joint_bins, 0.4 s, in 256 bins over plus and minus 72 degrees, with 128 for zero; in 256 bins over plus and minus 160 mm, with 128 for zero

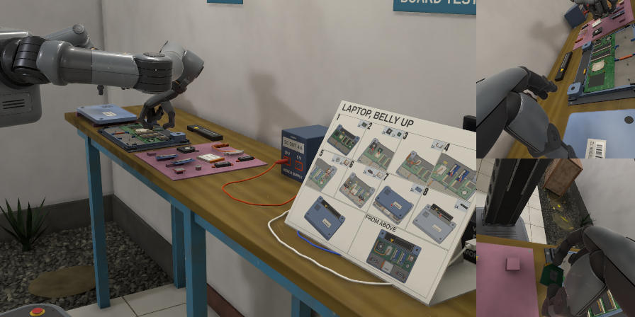R joints 62 63 -57 104 121 -88 -83, 478 -147 67, 1 -1 -100, -71 70 -1, 16, tips 17 24 108, 26 67 110, 6 45 65, -13 42 58. L joints 30 70 -14 91 115 -72 -53, 590 319 124, 11 -24 -97, -38 89 -26, 96, tips 17 13 122, 29 -106 123, 6 -107 125, -18 -107 121. Torso joints 568. Base. Camera -519 -1682 490, 63 73 -27, 76 -65 0

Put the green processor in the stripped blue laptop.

130 121 127 128 120 146 157 2 128 128 128 128 128 128 128 128 128 128 128 128 128 128 128 128 128 128 128 255 128 128 128 128 128 128 128 128 128 128 128 128 128 128 128 128
